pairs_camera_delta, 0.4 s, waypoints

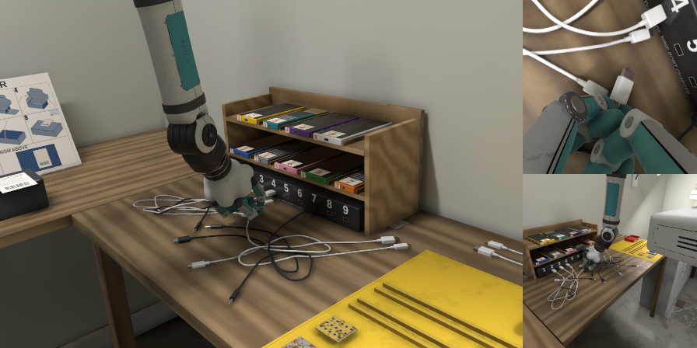R -24 77 1075, 39 58 72, 75 26 -61, 4, tips 0 -6 145, -21 7 91, 7 10 148, 12 2 117, 10 -9 115. Base. Camera 459, -7 -94 -34

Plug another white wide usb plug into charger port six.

position x=+26 y=-4 z=+2 rotation rx=-0.8 ry=+15.2 rz=+0.9 grip=-4 thumb thumb_x=+0 thumb_y=+7 thumb_z=-4 index index_x=+1 index_y=-1 index_z=+3 middle middle_x=-1 middle_y=-3 middle_z=-2 ring ring_x=-1 ring_y=-5 ring_z=-4 little little_x=+2 little_y=+3 little_z=-5 | base forward=+0 left=+0 turn_left=+0.0
